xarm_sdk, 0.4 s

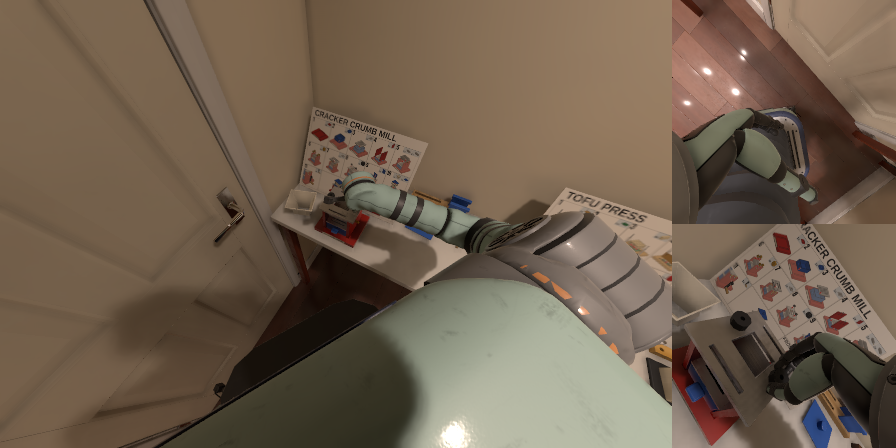R 405 -296 995, 0 1 -100, 76 -65 -1, 18, tips 12 23 104, 18 53 105, 3 54 105. L 161 205 618, 53 -68 -51, 27 -43 86, 81, tips 13 10 103, 18 -89 104, 3 -90 105. Base. Head -29 57. Camera 54 -33 1563, 47 -26 -84, -48 -88 0
right.set_servo_cartesian([404.6, -295.7, 995.4, -179.3, -0.4, 49.1])
right.set_gripper_position(194)
right.move_thumb(12.3, 22.6, 104.2)
right.move_index(18.2, 52.8, 105.2)
right.move_middle(2.8, 54.4, 105.4)
left.set_servo_cartesian([160.5, 204.9, 617.5, 120.5, -2.8, 36.5])
left.set_gripper_position(850)
left.move_thumb(12.7, 10.4, 103.3)
left.move_index(17.8, -89.1, 104.2)
left.move_middle(3.4, -89.6, 105.2)
base.move(0.0, 0.0, 0.0)
head.move(-28.6, 57.2)

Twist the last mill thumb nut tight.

right.set_servo_cartesian([403.6, -295.5, 995.4, -179.5, -0.3, 64.4])
right.set_gripper_position(269)
right.move_thumb(12.3, 18.6, 104.3)
right.move_index(18.2, 57.1, 105.5)
right.move_middle(2.8, 58.6, 105.6)
left.set_servo_cartesian([160.3, 204.8, 617.7, 120.5, -2.9, 36.5])
left.move_thumb(12.7, 10.3, 103.3)
base.move(0.1, 0.2, 0.0)
